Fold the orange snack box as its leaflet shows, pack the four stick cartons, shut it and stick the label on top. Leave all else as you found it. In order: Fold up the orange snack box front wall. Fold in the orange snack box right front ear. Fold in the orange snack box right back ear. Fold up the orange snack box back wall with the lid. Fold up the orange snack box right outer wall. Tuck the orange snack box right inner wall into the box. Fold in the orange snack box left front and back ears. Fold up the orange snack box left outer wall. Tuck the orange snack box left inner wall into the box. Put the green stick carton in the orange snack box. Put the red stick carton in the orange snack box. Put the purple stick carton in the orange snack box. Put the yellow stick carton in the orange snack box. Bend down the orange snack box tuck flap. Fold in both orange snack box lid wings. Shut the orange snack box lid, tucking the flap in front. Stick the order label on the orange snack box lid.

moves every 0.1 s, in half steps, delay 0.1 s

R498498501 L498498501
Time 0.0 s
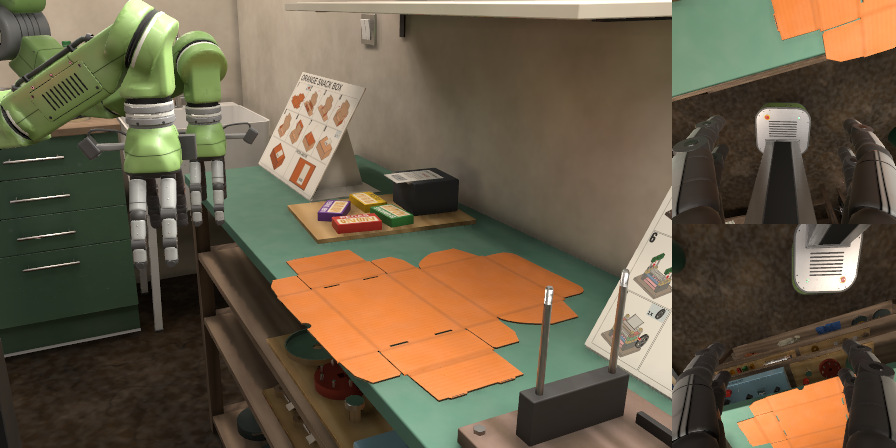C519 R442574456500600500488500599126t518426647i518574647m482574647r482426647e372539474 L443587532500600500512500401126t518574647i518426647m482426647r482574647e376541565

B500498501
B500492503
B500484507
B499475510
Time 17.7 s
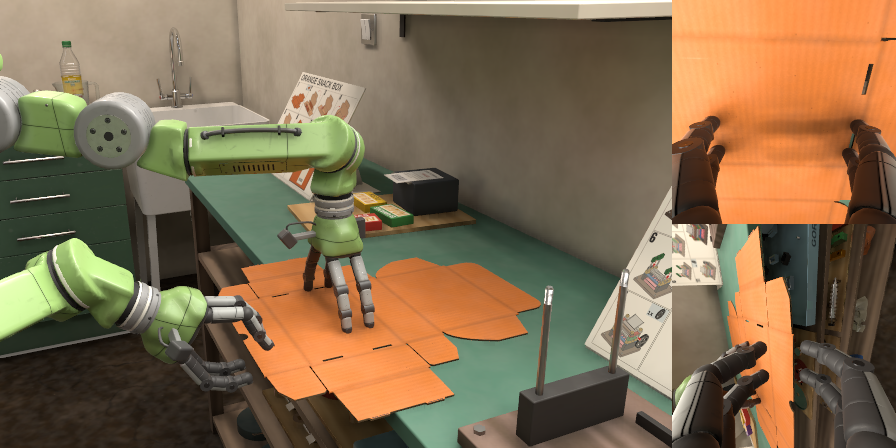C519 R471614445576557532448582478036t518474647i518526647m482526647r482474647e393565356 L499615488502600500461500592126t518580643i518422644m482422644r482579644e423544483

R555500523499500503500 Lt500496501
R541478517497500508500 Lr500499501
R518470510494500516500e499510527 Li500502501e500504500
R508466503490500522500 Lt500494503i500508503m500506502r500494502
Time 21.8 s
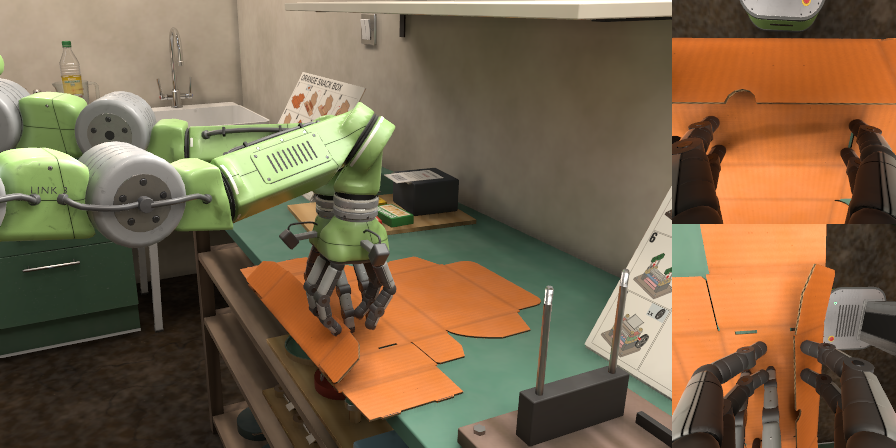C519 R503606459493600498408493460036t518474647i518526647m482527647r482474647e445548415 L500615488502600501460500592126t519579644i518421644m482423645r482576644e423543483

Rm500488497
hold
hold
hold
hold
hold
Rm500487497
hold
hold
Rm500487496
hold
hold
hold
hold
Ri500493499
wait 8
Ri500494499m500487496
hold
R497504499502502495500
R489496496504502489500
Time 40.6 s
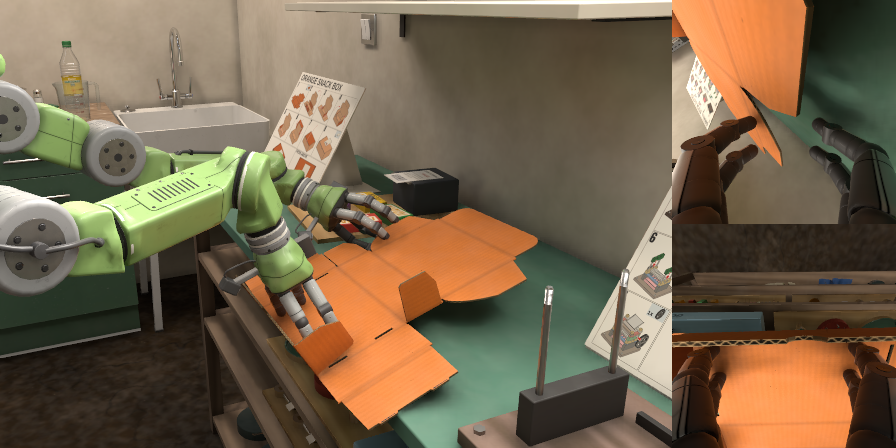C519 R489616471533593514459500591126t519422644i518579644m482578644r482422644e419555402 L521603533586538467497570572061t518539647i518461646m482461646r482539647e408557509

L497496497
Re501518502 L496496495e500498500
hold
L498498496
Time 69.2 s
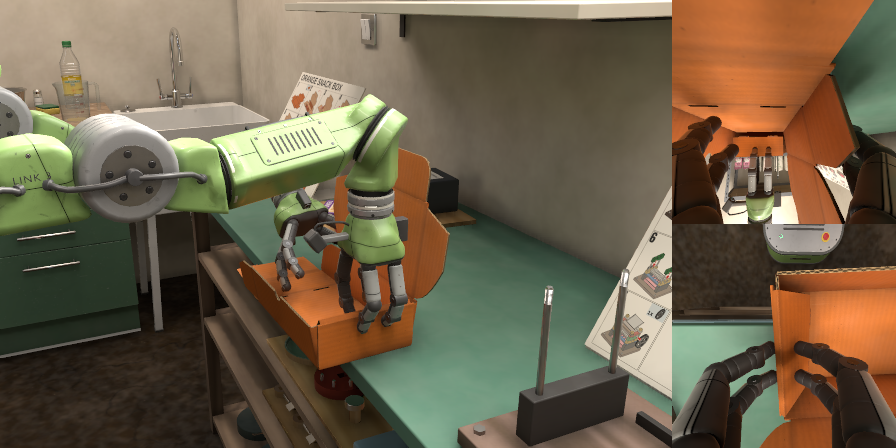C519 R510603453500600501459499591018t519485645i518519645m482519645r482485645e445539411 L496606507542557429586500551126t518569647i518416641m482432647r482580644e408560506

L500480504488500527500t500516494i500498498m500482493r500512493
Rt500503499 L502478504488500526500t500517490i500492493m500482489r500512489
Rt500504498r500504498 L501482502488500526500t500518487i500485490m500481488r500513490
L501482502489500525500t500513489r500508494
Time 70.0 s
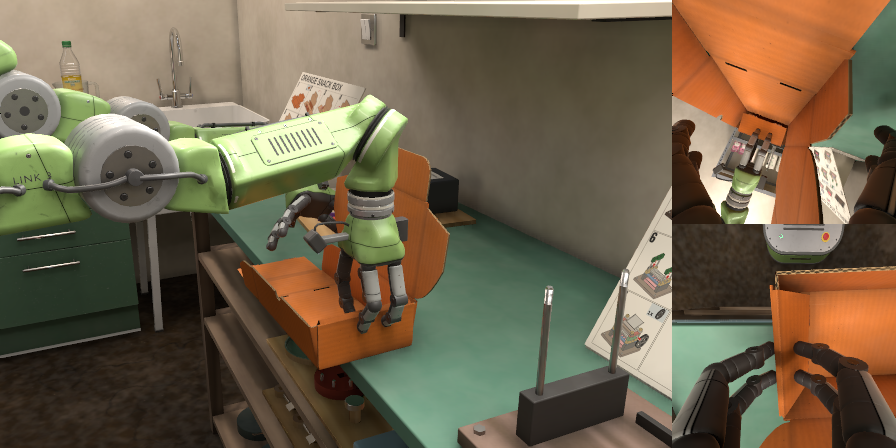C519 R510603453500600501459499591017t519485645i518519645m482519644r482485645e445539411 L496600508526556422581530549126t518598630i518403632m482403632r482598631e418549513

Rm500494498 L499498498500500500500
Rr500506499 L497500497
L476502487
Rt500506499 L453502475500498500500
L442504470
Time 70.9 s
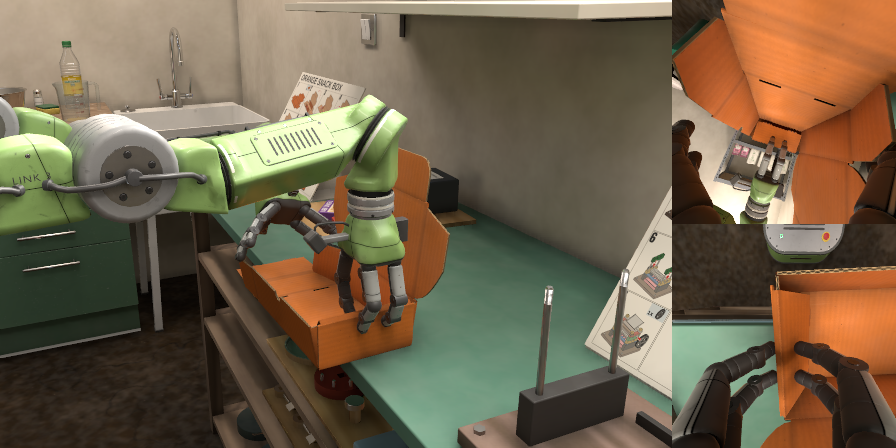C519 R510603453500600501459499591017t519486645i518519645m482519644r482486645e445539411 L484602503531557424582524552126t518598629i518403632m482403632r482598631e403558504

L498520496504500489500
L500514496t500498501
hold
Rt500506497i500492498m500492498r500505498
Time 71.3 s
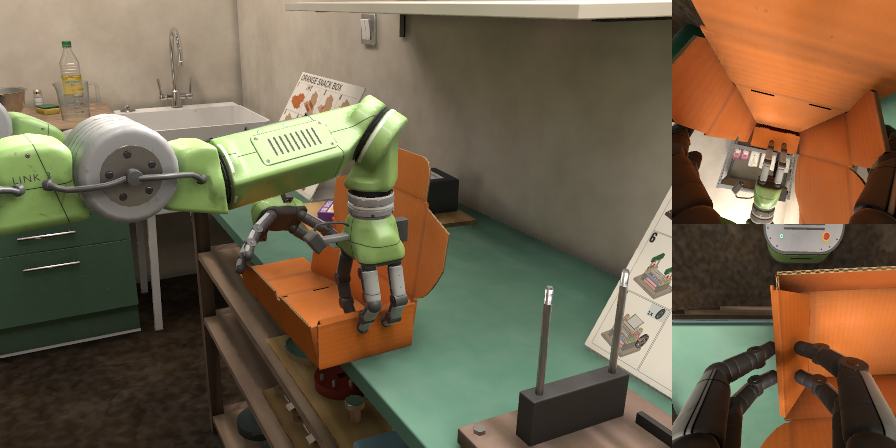C519 R510603453500600501459499591017t519486645i518519645m482519644r482486645e445540411 L484604503535558426583518552126t519597630i518403632m482403632r482598631e401560503

hold
R497510495 Lt500500501i500502501m500502501r500498501
R497506495 Lt500501500i500508505m500508505r500492505
R497502497r500505498 Li500512508m500512508r500488508
R497502497 Lt500500499i500512508m500511508r500488508
Lt500500499i500498498m500510506r500491506
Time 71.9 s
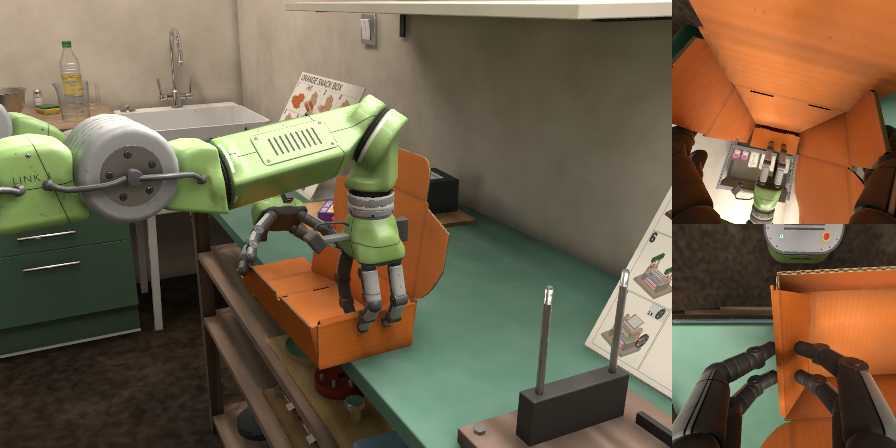C519 R510603453500600501459499591017t519486645i518519645m482519645r482486645e445539411 L484604503534558426583517553126t519599629i518409636m482411638r482590637e401560503

Rm500492497 Lm500507504r500492505
Ri500492497 Lm500507504r500499500
Lr500499500
Rm500492497 Lm500504503
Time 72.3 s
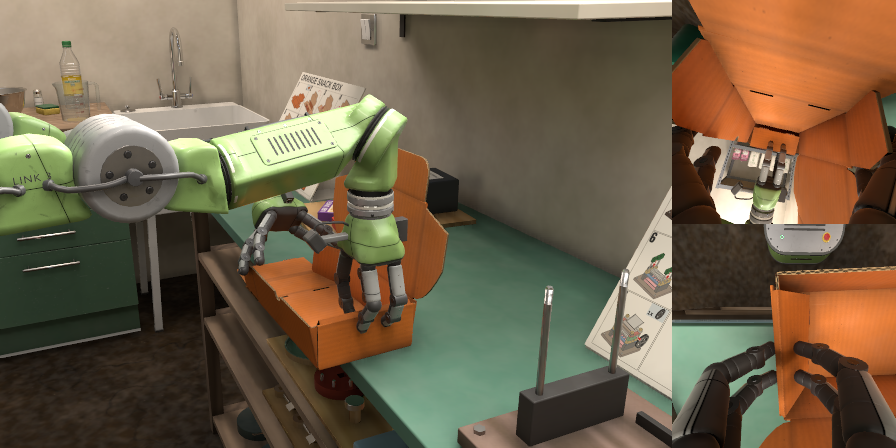C519 R510603453500600501458499591016t519486645i518518645m482519644r482486645e445539411 L484604503535558426583518553126t519599628i518407634m482420643r482587639e401560503

Lt500497503i500504502m500503501r500494503
Lt500494505i500509505m500508503r500488506
Rt500504498i500495498m500494498r500504498 Lm500507502
Rt500503498i500496498m500496498r500502498 Lt500495504
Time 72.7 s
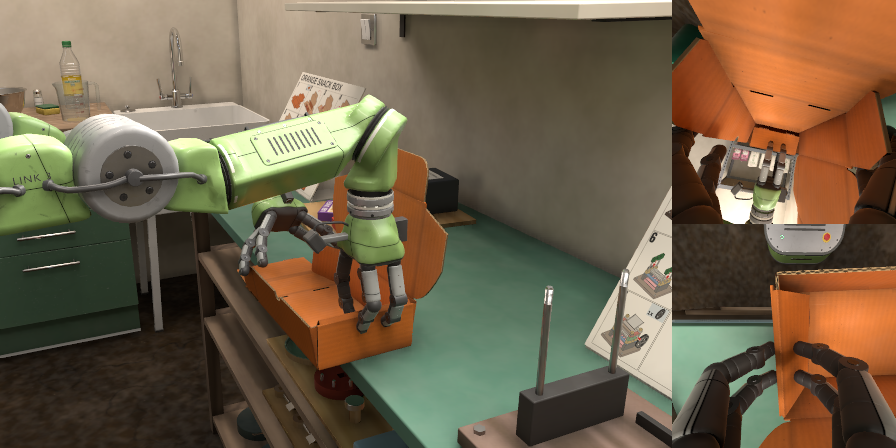C519 R510603452500600501458499591016t519486645i518518644m482519644r482486645e445539411 L484604503535558426583518553126t519596631i518410635m482426646r482584640e401560503

Rt500502498i500497498r500501498 Li500507504m500504501r500491504
Ri500498498m500497498 Li500506503m500501500r500493503
Rt500502498i500499499m500498499r500501499
Rt500502499 Li500507504m500502501r500493504
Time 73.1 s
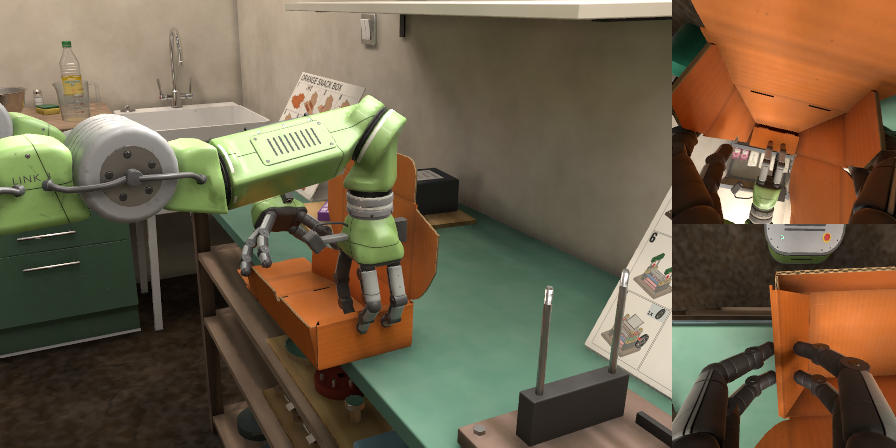C519 R510603452500600500458500591018t519484644i518518643m482519643r482484644e445540411 L484604503535557426583518553126t519593633i518412636m482430647r482581642e401560503

Ri500500501m500499500 Lt500498501i500508505m500503501r500491504
Rt500501500i500501501r500501500 Li500509505m500505501r500489504
Rm500500501 Lt500497502i500511506m500506502r500488505
Ri500501501m500501501r500500501 Lt500493505i500515508m500510504r500484507
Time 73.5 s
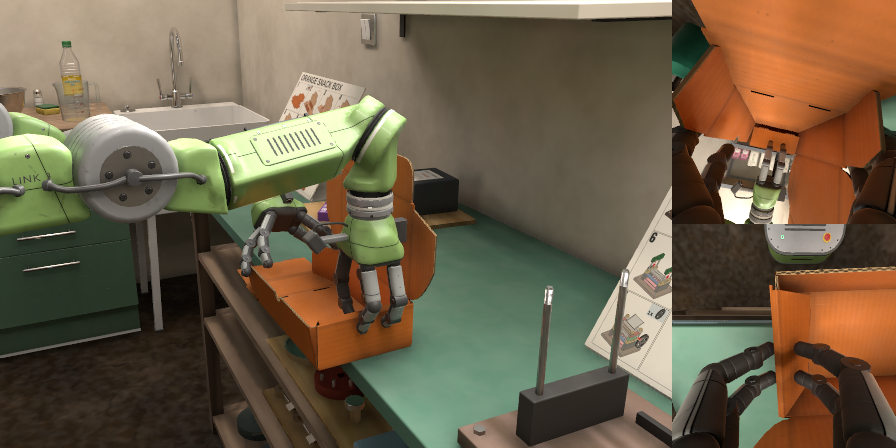C519 R510603452500600500459500591019t519484644i518519644m482519643r482484644e445540411 L484604503534557426583519553126t519591634i518415638m482434648r482578643e401560503

Rt500501500i500502501 Lt500489507i500515507m500513504r500481507
Rm500501500 Lt500489506i500514506m500514502r500479507
Rt500501500i500502500m500501500 Lt500491505i500515506m500513501r500478506
Ri500502500m500501500 Li500518506m500510500r500477506
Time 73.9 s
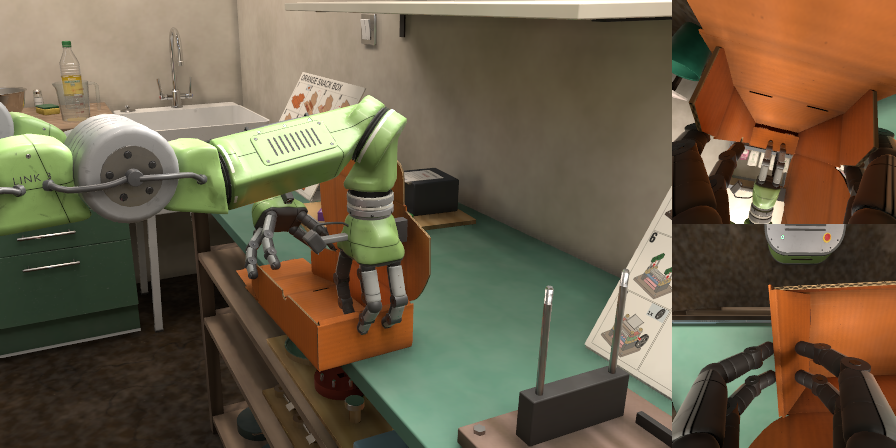C519 R510603452500600500459500591021t519483645i518521645m482520644r482483645e445539411 L484605503534557425583519553126t519580641i518422643m482448652r482573646e401560503

Rt500501500 Lt500497502i500519507m500507501r500475507
Rm500501501r500500499 Lt500501500i500516506m500501500r500479506
Ri500499500 Lt500503498i500513505m500495499r500482505
Ri500497500 Lt500506497i500508504m500489499r500487504
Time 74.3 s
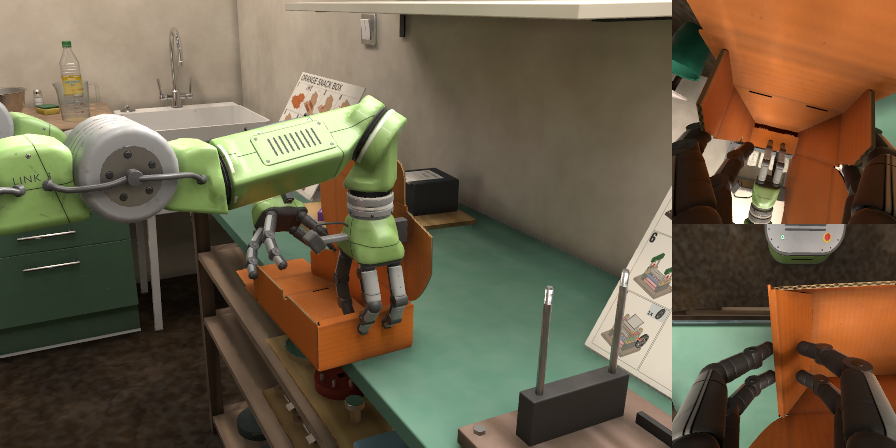C519 R510603452500600500459500591023t519483645i518522645m482522644r482483644e445539411 L484604503535557425583519553126t519578643i518422643m482455652r482572647e401560503

Lt500504498i500505502m500486498r500492503
Ri500497500r500500501 Lt500504499i500503502m500486498r500495502
Rt500498501i500503502m500504502r500495503 Lt500503499i500501501m500489498r500497502
R498500496500498500500t500508498i500487497m500487497r500511497 Lt500503498i500500501m500492498r500498501
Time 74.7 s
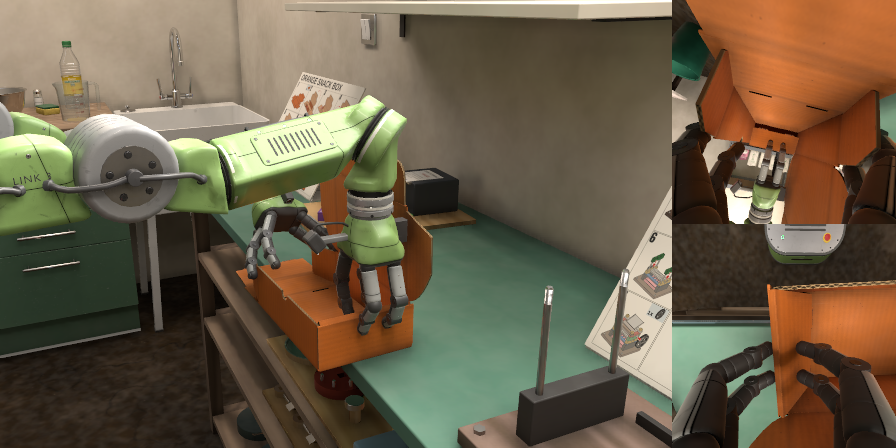C519 R510603452500600500459500591022t519483645i518521645m482522645r482482645e445539411 L484604503534557425583519553126t519584640i518420643m482440650r482574646e401560503

R500500496500494500500t500519492i500473488m500472488r500527487 Li500500499m500494498r500498501
R501502493500494500500t500526486i500463479m500463480r500536479 Lt500502499r500498501
R501502497t500521488i500472484m500473486r500530482 Li500501500m500497499
R499504498t500520490i500473485m500475487r500528484 Li500501501m500498499r500499500
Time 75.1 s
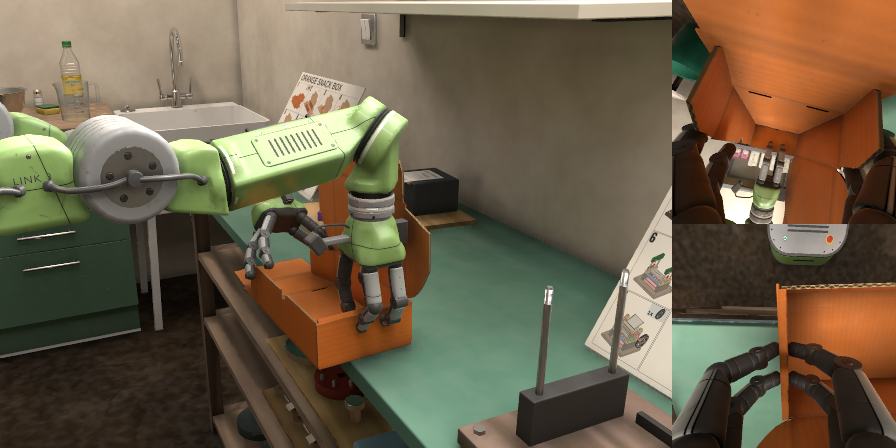C519 R510604451499600500456500590003t519491642i518510642m482510641r482491641e445540411 L484605502534557425583519552126t519587638i518418641m482433648r482575646e401560503

R499504498r500528485 Lt500501500i500500501m500498499
Li500502501
R499504498i500471484m500474486 Lt500497501i500507503m500504501r500495502
R499504498 Lt500494503i500511505m500508503r500491504
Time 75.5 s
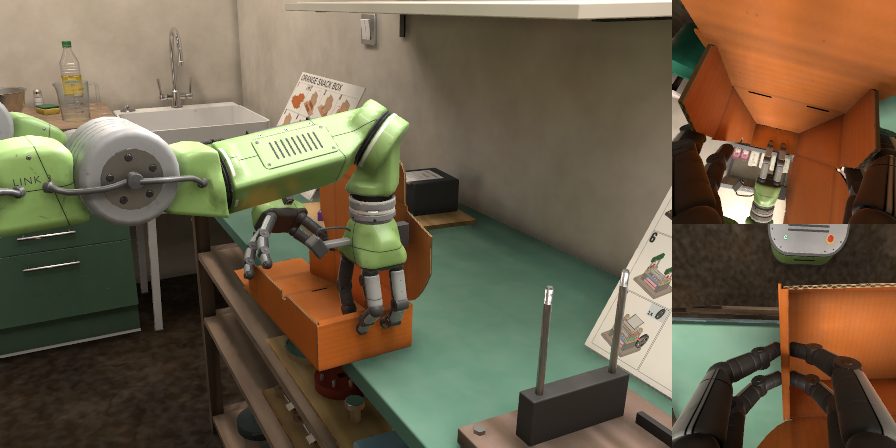C519 R510604451500600500456500590002t519492642i518511643m482511642r482492642e445540411 L484605502534557425583519552126t519588638i518416641m482431647r482576646e401560503

Li500509504r500491503
Lm500506502r500490504
Lt500498501i500508504m500505501r500488504
Lt500498501i500510505m500506501r500487504
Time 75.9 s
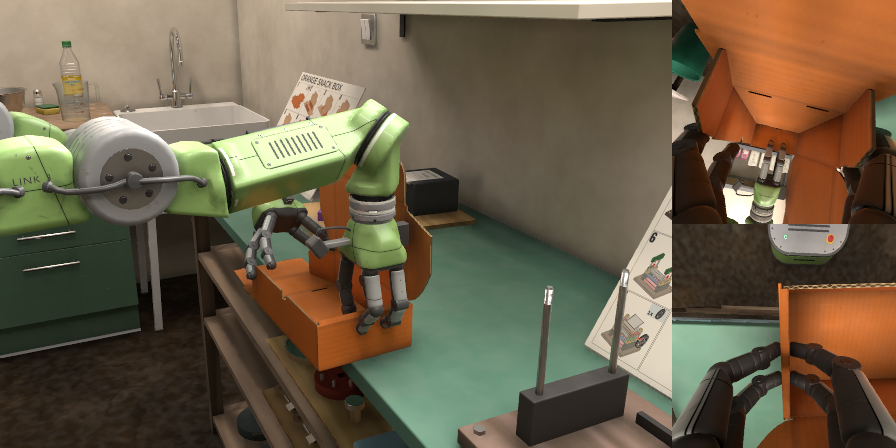C519 R511604451500600500456500590002t519492643i518511643m482511643r482492642e445540411 L484605502534557425583519552126t519583641i518420642m482439650r482574647e401560503

Lt500497501i500512505m500506501r500486504
Lt500500499i500508503m500499500r500491503
Lt500503499i500504502m500494499r500495502
Lt500505498i500502501m500491498r500497501
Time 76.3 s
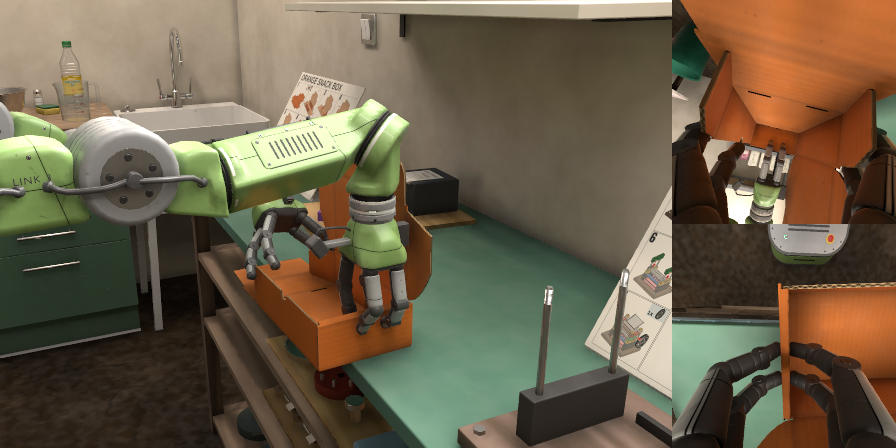C519 R511604451500600500456500590002t519492643i518511643m482511643r482492642e445540411 L484605502534557425583519552126t519581641i518420642m482443651r482573647e401560503

Li500502501m500493498r500497501
Lt500502498i500501500m500494498r500498500
Ri500470482 Lt500502499r500499501
Lt500502499i500500501m500496499r500499501
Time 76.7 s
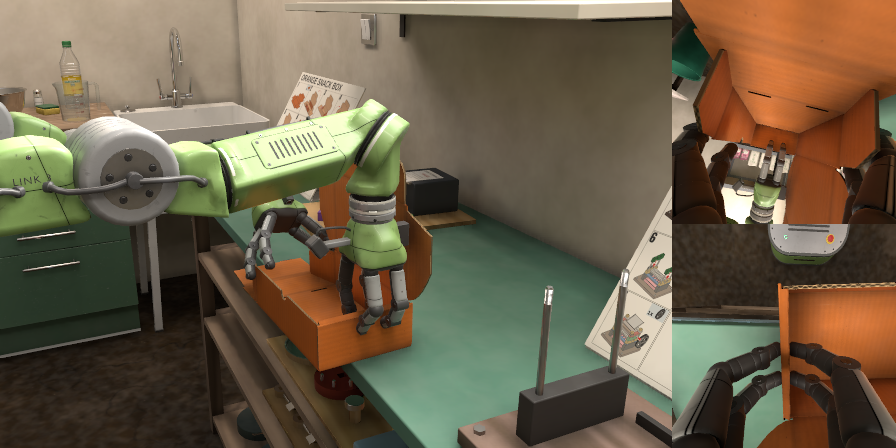C519 R511604451500600500456500590002t519492643i518511643m482511643r482492642e445540411 L484605502534557425583519552126t519585639i518418642m482434649r482574646e401560503

hold
Li500501501r500499501
Rt500515492i500475486m500479490r500521489 Lr500499500
R497504499t500510496i500482492m500487495r500514494 Lm500499499r500499500
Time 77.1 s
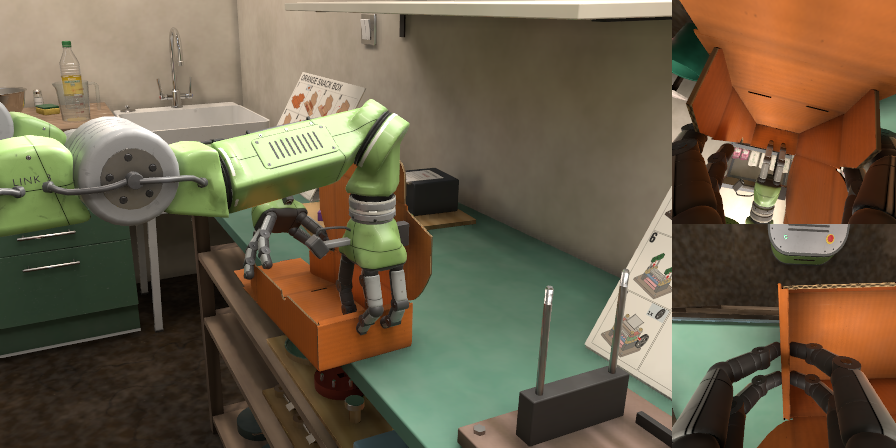C519 R511604451500600500456500590002t519492643i518511643m482511643r482492642e445540411 L484605502534557425583519552126t519588638i518416641m482431648r482576646e401560503

R496504500504500494500t500506498i500487495m500492498r500508497 Lt500497501i500506502m500503500r500495501
R496502500511500477500t500504499i500491497m500496500r500505499 Lt500495503i500510504m500508502r500491503
R493500499521500460500t500503499i500493497m500498500r500503499
R492498497526500446500t500502499i500495498m500499499r500502499 Lt500497502i500508504m500506502r500491503
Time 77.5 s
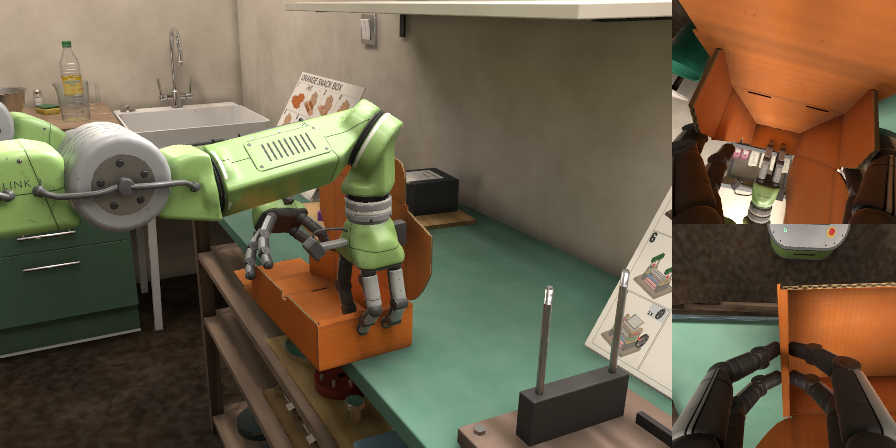C519 R511604451510599505456500590004t519491644i518511643m482512644r482490644e436545406 L484605502534557425583519552126t519584640i518419642m482436649r482573646e401560503

R491496495529500438500t500502500i500498500m500501500r500502499 Lt500498501i500509504m500505501r500490503
R491496495533500432500t500502499i500499500r500502499 Lt500497501i500510504m500506501r500488504
R490494493533500432500m500502500r500501499 Lt500500499i500508503m500502500r500491503
R490492493532500435500t500502499i500499500m500499499r500501500 Lt500503498i500505502m500497499r500494502
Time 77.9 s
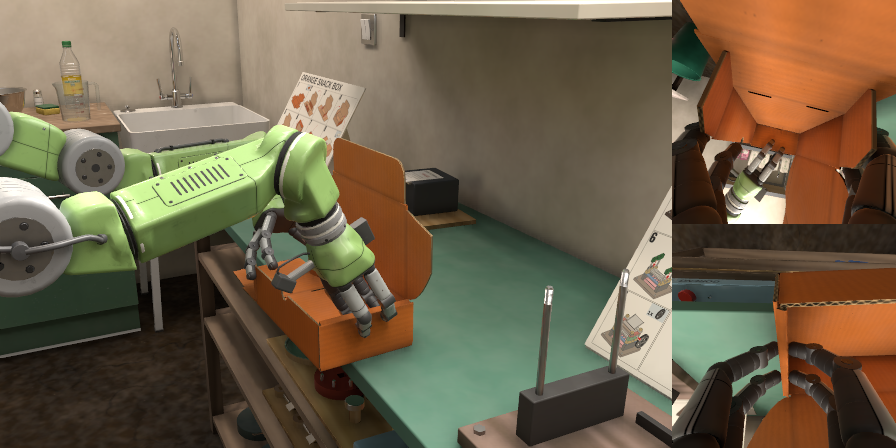C519 R510603451549584524456500590006t519489644i518512643m482513644r482489644e413556391 L484605502534557425583519552126t519581641i518420643m482442650r482573646e401560503

R491492495526498442500t500504499i500496499m500497499r500502500 Lt500505498i500502502m500493499r500496502
R493492499516494453500t500503500i500496500r500503500 Li500501501m500492499r500497502
R494492501500488462500r500503499 Lt500502499i500501500m500494498r500498501
R496496502485482472500 Lt500501499i500501500m500495499r500498501
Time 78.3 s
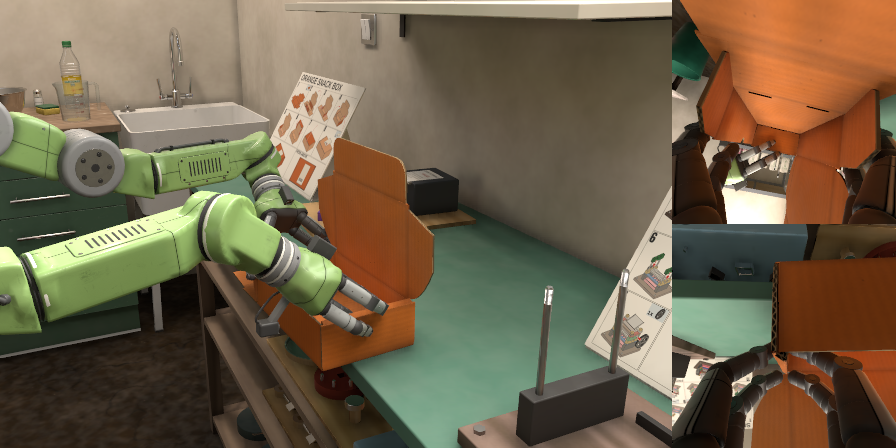C519 R509600451574557536454503589008t519489645i518513645m482511643r482492644e400561383 L484605502534557425583519553126t519586639i518419642m482435649r482575646e401560503

R496500502478480481500t499505498i500495498m500499500r500502499 Lt500501499i500499500m500497499r500498501
R498500501484488490500 Lm500497499r500499500
R497500499494496496500r500501500
Lt500501500
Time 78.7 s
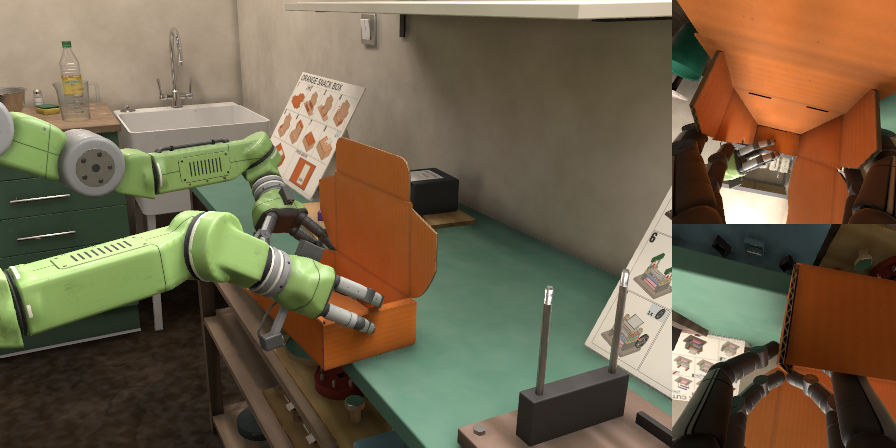C519 R509600451576553538446519582007t518489645i518513645m482510643r482494643e400562382 L484605502534557425583519552126t519587638i518416641m482431648r482576646e401560503

Lt500499500i500503501m500501500r500496501
Lt500496502i500508503m500507502r500491504
Lt500492504i500513505m500513503r500485505
R497496499 Lt500489506i500519507m500519504r500477507
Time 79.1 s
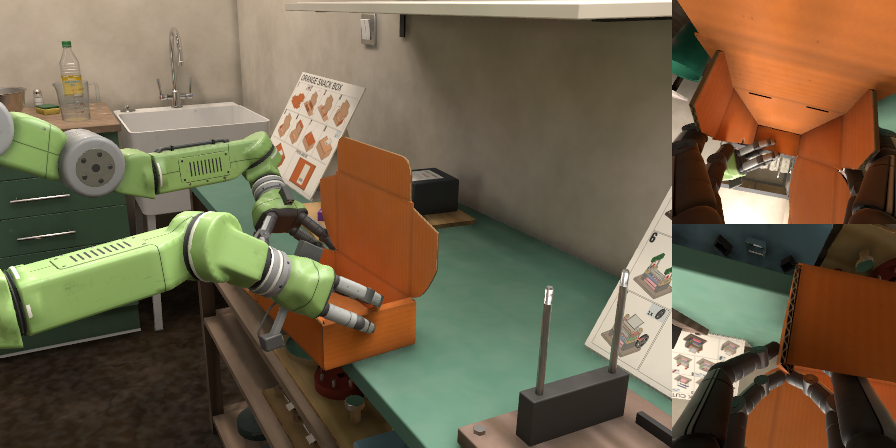C519 R509601451576553538446519582007t518489645i518513645m482510643r482494643e400562382 L484605502534557425583519552126t519585639i518419642m482434648r482575646e401560503

Lt500491504i500519507m500517503r500477506
Lt500497501i500515505m500508501r500482504
R498500501 Lt500505498i500510504m500497500r500488504
Lt500508497i500506503m500490499r500492503
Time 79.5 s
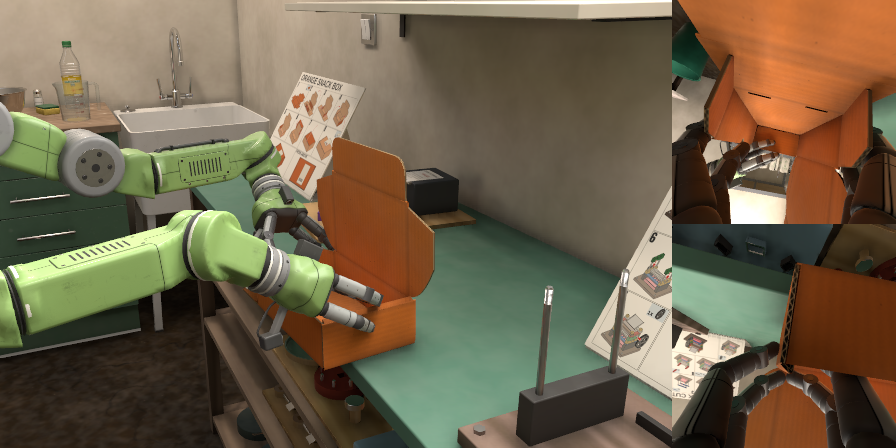C519 R509600451576553538446519582007t518489645i518513645m482510643r482494643e399562382 L484605502534557425583519552126t519577643i518421643m482451652r482571647e401560503

Lt500505498i500504502m500488498r500496502
Lt500504498i500502501m500489497r500497501
Li500501500m500491497r500498500
Lt500503498
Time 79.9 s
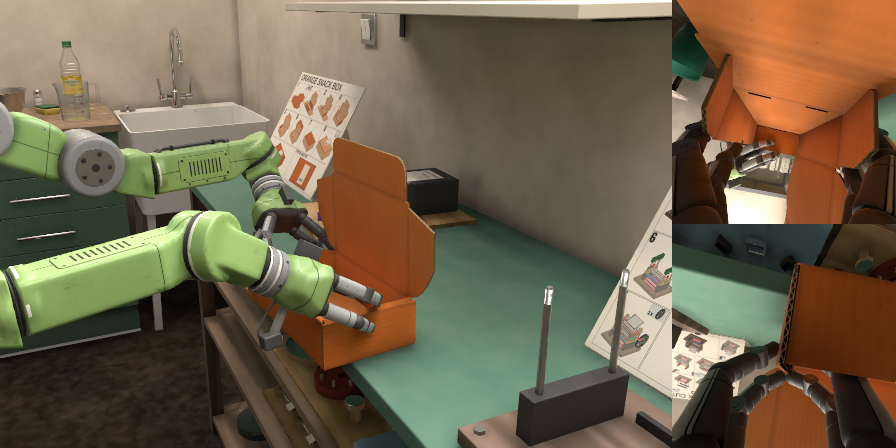C519 R509600451576553538446519582007t518489645i518512644m482510643r482494643e400562382 L484605502534557425583519552126t519584640i518420642m482438649r482573647e401560503

Li500501500m500495499r500499501
Li500500501r500499501
R497500499t500507498i500492498m500496500r500503499 Lt500501499i500499500m500497499r500499501
R497508499t500512495i500485494m500490496r500510495
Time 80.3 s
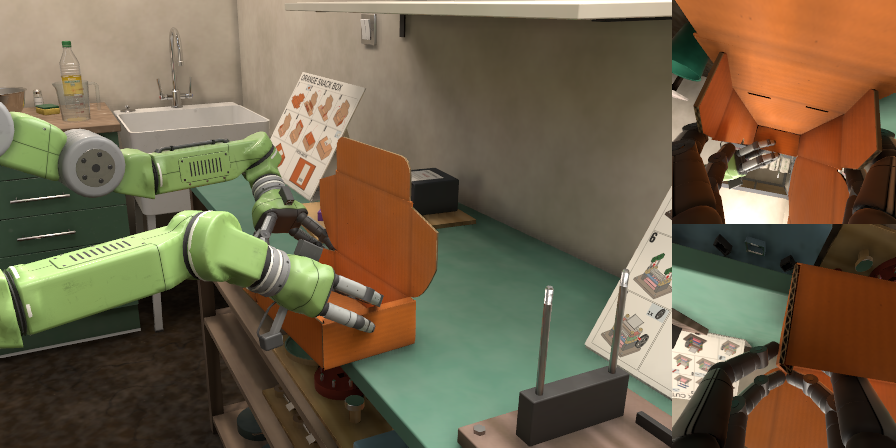C519 R509600452576553538446519582007t518489645i518512644m482510643r482494643e399562382 L484605502534557425583519552126t519587638i518417641m482432648r482576646e401560503

R497514499t500514493i500483492m500487494r500512494 Lr500498501
R498518501t500515493i500483492m500488494r500512494 Li500502501
R497524499i500484493 Lt500497502i500507503m500505502r500492503
R497530499 Lt500493504i500513505m500512503r500485505
